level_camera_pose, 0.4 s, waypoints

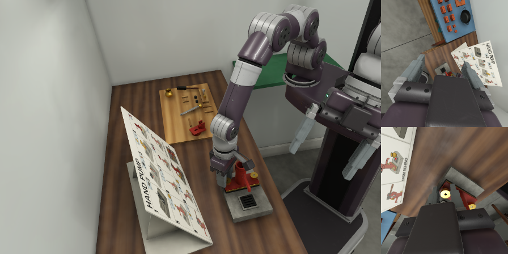R 50 747 593, 0 100 0, 56 0 83, 29. L 209 412 363, -43 86 -28, -86 -30 41, 94. Base. Camera 815, -5 66 75, 100 8 0
R513687398500600500556500583029 L552603341457586472414470541094 B500500500

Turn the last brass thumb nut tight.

R512687396500600500470500595029
